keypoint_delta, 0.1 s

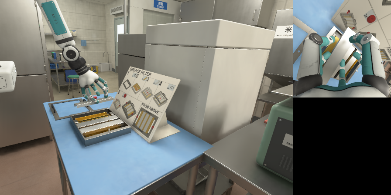R -239 282 832, 42 88 23, 44 2 -90, 70, tips 0 -43 147, 40 -13 147, 25 34 147, -25 35 147, -41 -14 147. Base. Camera 408, 1 32 95, 100 -4 0

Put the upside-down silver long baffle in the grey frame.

R502529474515497494494501495i500500500m500501500r500494499l504506499 B500500500
